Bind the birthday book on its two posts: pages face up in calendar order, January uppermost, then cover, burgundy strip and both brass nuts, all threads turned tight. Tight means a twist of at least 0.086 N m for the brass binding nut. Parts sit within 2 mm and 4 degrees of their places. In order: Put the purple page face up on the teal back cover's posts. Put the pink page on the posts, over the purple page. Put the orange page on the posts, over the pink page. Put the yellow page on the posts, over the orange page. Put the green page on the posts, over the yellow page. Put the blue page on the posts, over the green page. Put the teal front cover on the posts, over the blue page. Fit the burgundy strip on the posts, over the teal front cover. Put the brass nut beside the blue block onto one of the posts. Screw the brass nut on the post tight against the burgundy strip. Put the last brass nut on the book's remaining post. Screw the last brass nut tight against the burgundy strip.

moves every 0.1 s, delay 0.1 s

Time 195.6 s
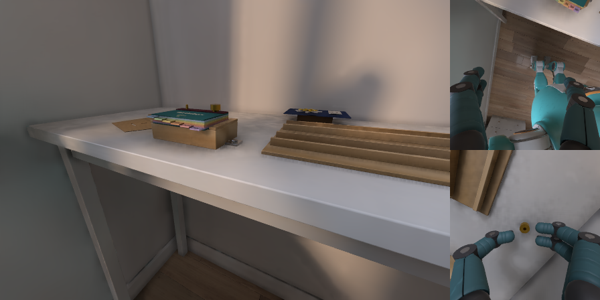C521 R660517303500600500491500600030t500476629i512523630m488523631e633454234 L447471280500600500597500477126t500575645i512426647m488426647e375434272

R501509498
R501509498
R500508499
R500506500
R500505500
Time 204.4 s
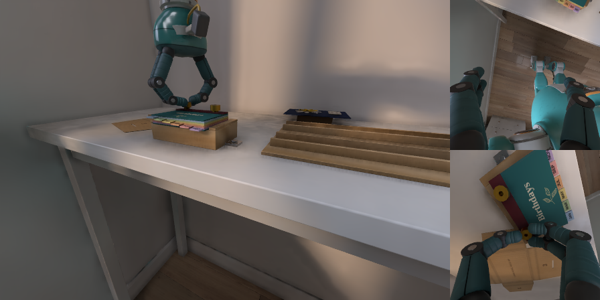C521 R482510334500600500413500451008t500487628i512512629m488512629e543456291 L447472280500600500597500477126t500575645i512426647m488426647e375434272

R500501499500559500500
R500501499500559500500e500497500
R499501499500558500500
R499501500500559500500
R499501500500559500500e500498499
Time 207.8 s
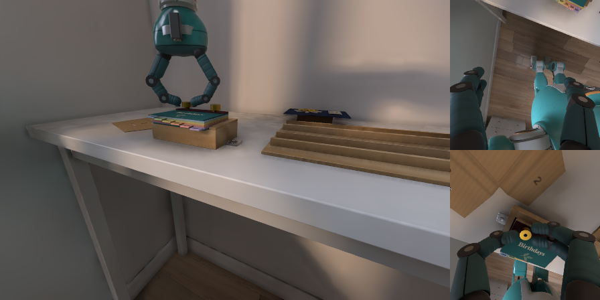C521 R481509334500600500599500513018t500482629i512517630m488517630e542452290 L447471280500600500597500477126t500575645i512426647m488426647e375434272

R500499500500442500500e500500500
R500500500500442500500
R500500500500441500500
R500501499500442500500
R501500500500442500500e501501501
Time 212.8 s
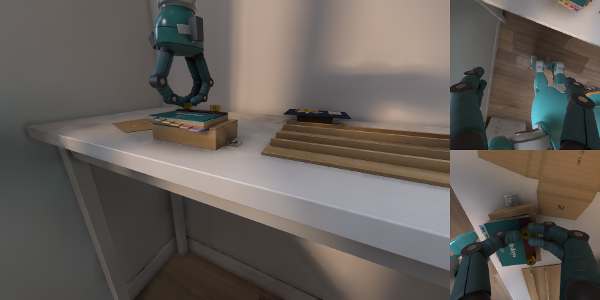C521 R481510333500600500566500575008t500486629i512511630m488512630e542453290 L447472280500600500597500477126t500575645i512426647m488426647e375434272

R500501500500560500500t500504499i500496498e499496499
R500501500500559500500
R501501500501555500500
R501501500500535500500
R500501500500514500500
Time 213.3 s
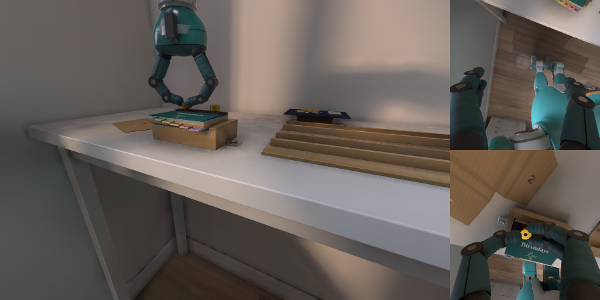C521 R481509334500600500598500482008t500486629i512511630m488512630e542452290 L447472280500600500597500477126t500575645i512426647m488426647e375434272

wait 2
Rt500503499i500497498
Rt500501500i500499500m500499500
Rt500499500i500501500m500501500
Rt500498500i500502500m500502500
R500501500t500496500i500504500m500504500
Rt500496500i500505500m500505500
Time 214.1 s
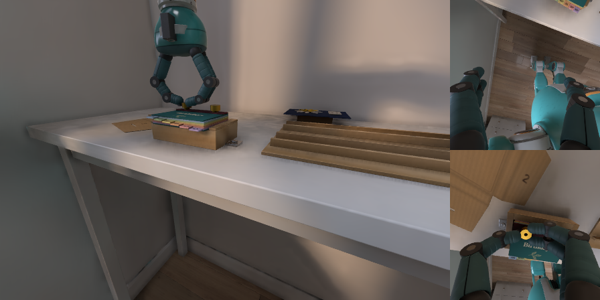C521 R481510334500600500597500476010t500485629i512512630m488513630e542452290 L447472280500600500597500477126t500575645i512426647m488426647e375434272

hold
Ri500503500
hold
hold
R500500500500499500500
R500500500500493500500
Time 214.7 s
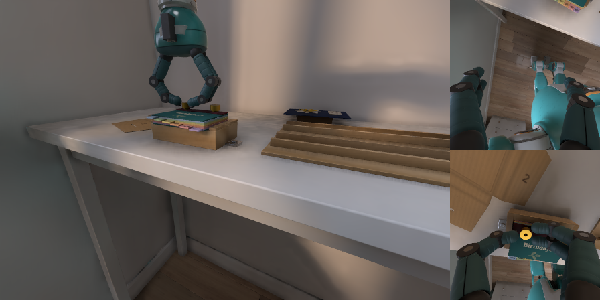C521 R481510334500600500597500477018t500482629i512517631m488517631e542452290 L447472280500600500597500477126t500575645i512426647m488426647e375434272

R500500500500484500500
R500500500500467500500e501500500
R500500499500451500500
R500500499500444500500
R500500500499442500500e499501500
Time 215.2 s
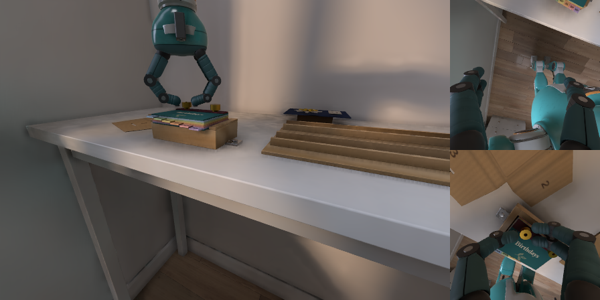C521 R481509333500600500594500533018t500482629i512517631m488517631e542452290 L447471280500600500597500477126t500575645i512426647m488426647e375434272

R500500500499442500500
R500500500500442500500
R500501499500442500500
R501500500500441500500e501502501
R500500500500441500500
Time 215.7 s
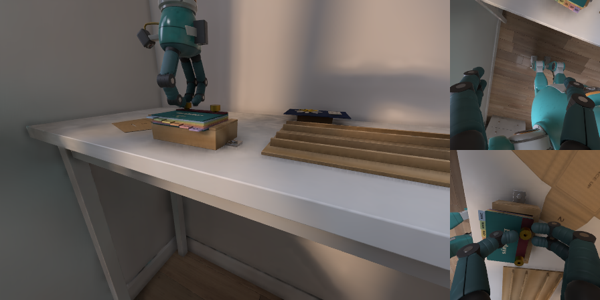C521 R481510333500600500517500599018t500482629i512517631m488517631e542454291 L447472280500600500597500477126t500575645i512426647m488426647e375434272

R500500500500442500500e501500500
R500500500500442500500
R501500500500442500500
R501500500499441499500e500501499
R500500501500441499500
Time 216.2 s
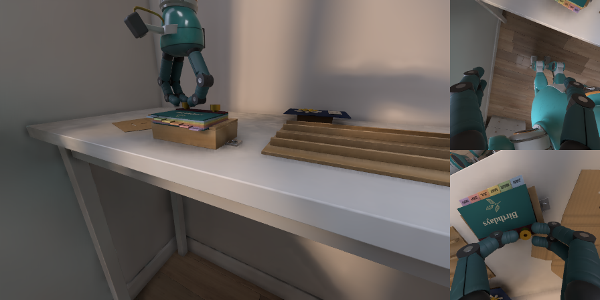C521 R482510333500600500421500561018t500482629i512517631m488517631e543455291 L447471280500600500597500477126t500575645i512426647m488426647e375434272

R500500501500442500500
R500500500499442500500
R500500500500442500500e498499501
R499500500500442500500
R500500501500442500500
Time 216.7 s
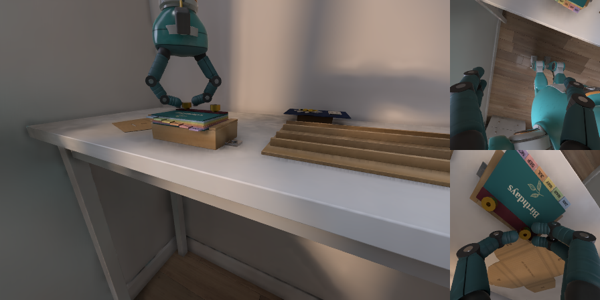C521 R481510334500600500408500460018t500482629i512517631m488517631e543456291 L447472280500600500597500477126t500575645i512426647m488426647e375434272

R500501500500442499500
R500500501500441500500e499499500
R499499500500441500500
R500499500500442500500
R500501500500442500500t500505501i500496500m500496500
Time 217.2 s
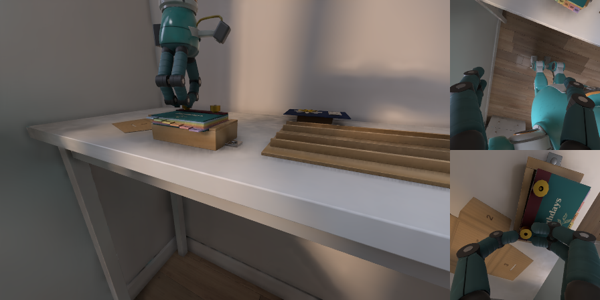C521 R481510334500600500492500400018t500482629i512517631m488517631e542456291 L447472280500600500597500477126t500575645i512426647m488426647e375434272

R500500500500442500500t500506501i500495500m500495500e499499501
R499500500500446499500i500495500m500495500
R500499500500465499500t500499500i500495500m500495500
R500500500500487500500i500495500m500500499
Rt500500498i500500499m500499499
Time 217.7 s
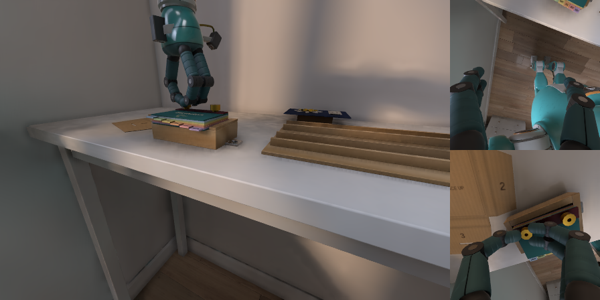C521 R481510334500600500569500427010t500485630i512512631m488512631e542457291 L447471280500600500597500477126t500575645i512426647m488426647e375434272

R500500500500504500500t500504498i500500499m500499499
R500500500500524500500t500505498i500500499
R500500500500546500500t500502499m500499500
R501500500500557500500t500502499i500498499m500498499e502497499
R501500500500560500500
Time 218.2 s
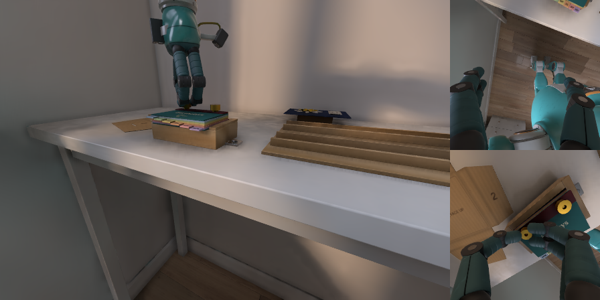C521 R481510334500600500531500405008t500486629i512512630m488512630e542457291 L447471280500600500597500477126t500575645i512426647m488426647e375434272

R500500500500560500500t500503499m500497499
R500501500501560500500i500497499
R500501500501560500500i500497498e500496500
R500500499500560501500t500504498i500496498m500496498
R500500500500560501500
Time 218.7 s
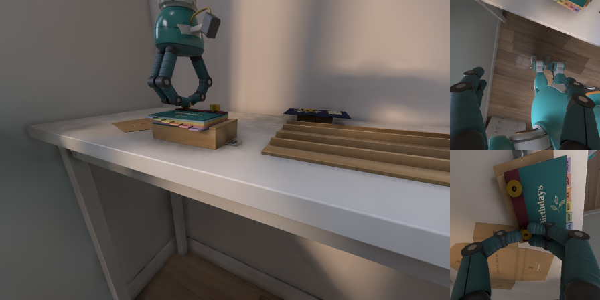C521 R481510334500600500429500429008t500487629i512511630m488512630e542456291 L447471280500600500597500477126t500575645i512426647m488426647e375434272

R500501500500559500500
R500501499500559500500e500498500
R500501499500560500500
R500501500500560500500
R500501500500560500500e499498500
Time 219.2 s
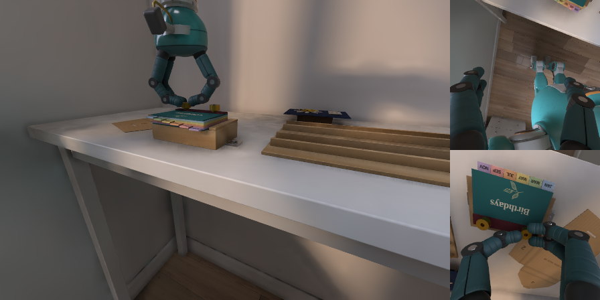C521 R481510333500600500405500531008t500487629i512511630m488512630e543455291 L447472280500600500597500477126t500575645i512426647m488426647e375434272

R500501500500559500500
R500501500500559500500
R500501500501560500500e500497500
R500501500501560500500
R500501501500560500500
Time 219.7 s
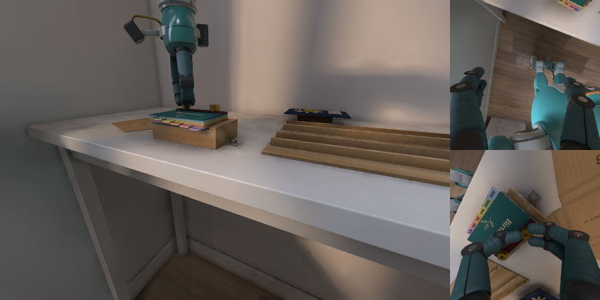C521 R481510333500600500483500599008t500487629i512511630m488512630e543454291 L447471280500600500597500477126t500575645i512426647m488426647e375434272

R500501501500560500500e499498499
R500501500500560500500
R500501500500560500500
R501501500500560500500e500495499
R500501501500560500500
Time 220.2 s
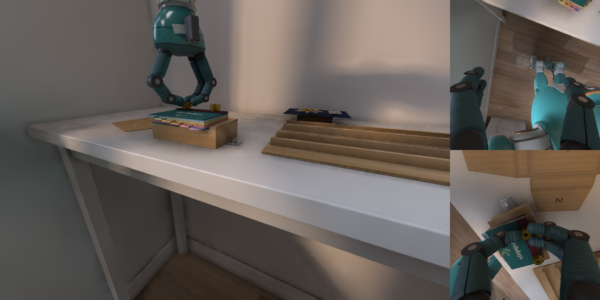C521 R481510333500600500580500560008t500487629i512511630m488512630e542453290 L447471280500600500597500477126t500575645i512426647m488426647e375434272

R500501501501560500500
R500501500501556500500
R500501500500535500500t500503500i500495498m500495498
R500501500500513500500
hold
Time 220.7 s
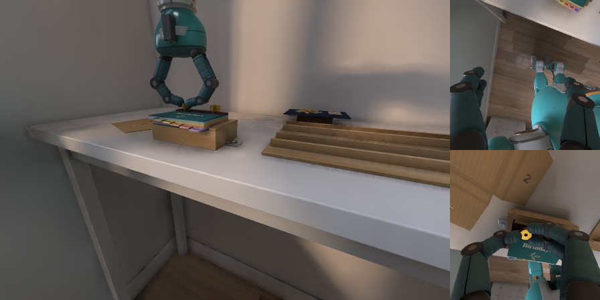C521 R481510334500600500598500478008t500487629i512511630m488512630e542452290 L447472280500600500597500477126t500575645i512426647m488426647e375434272

hold
Rt500503499i500497498m500497498
Rt500501499i500499499m500499499
Rt500499500i500501500m500501500
Rt500498500i500502500m500502500
R500500500t500496500i500504500m500504500
R500500500t500496500i500504500m500504500
hold
Ri500503500m500502500
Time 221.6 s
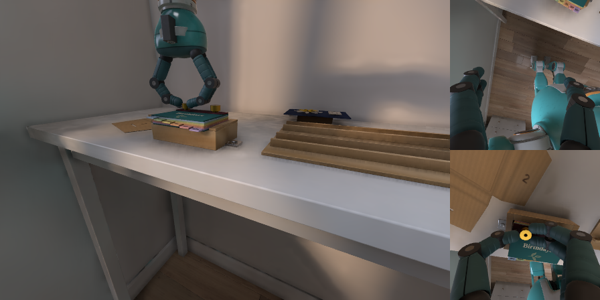C521 R481510334500600500597500477015t500483629i512514630m488515630e542452290 L447472280500600500597500477126t500575645i512426647m488426647e375434272

hold
hold
R500500500500499500500
R500500500500493500500
R500500500500484500500
R500500500500467500500e501499500
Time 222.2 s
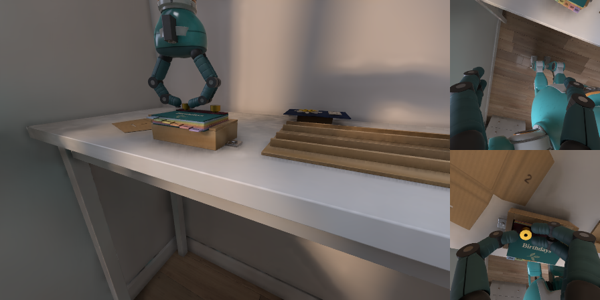C521 R481510334500600500599500485018t500481629i512517630m488517630e542452290 L447472280500600500597500477126t500575645i512426647m488426647e375434272

R500501500499451500500
R500500500499444500500
R500500499500442500500e501502501
R500500499500441500500
R500500500500442500500
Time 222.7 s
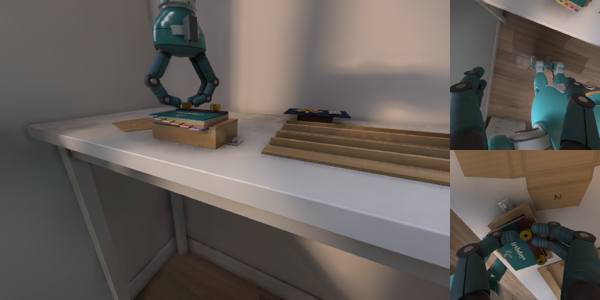C521 R481510333500600500572500570018t500481629i512517630m488517630e542453290 L447471280500600500597500477126t500575645i512426647m488426647e375434272

R500501500499442500500e500502500
R501500500499442500500
R500499500500441500500
R500500500500441500500
R500500500500442500500e501500500
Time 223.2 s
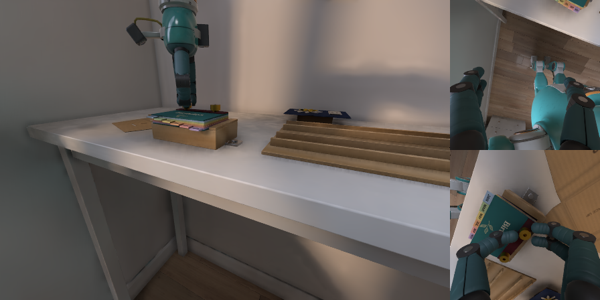C521 R481510333500600500473500596018t500481629i512517630m488517630e543455291 L447471280500600500597500477126t500575645i512426647m488426647e375434272

R501500500500442500500
R501500500500442500500
R500500500500442500500e499502501
R500500500500441499500
R500500501500442499500
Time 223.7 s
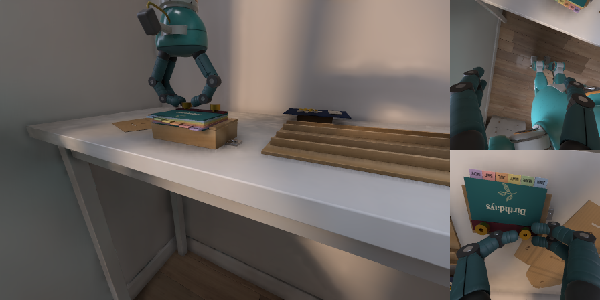C521 R482510333500600500403500522018t500481629i512517630m488517630e543455291 L447471280500600500597500477126t500575645i512426647m488426647e375434272

R500501501499442500500e498501500
R500500501499441500500
R500500500500441500500
R500501500500442500500e501501500
R500500500500442500500
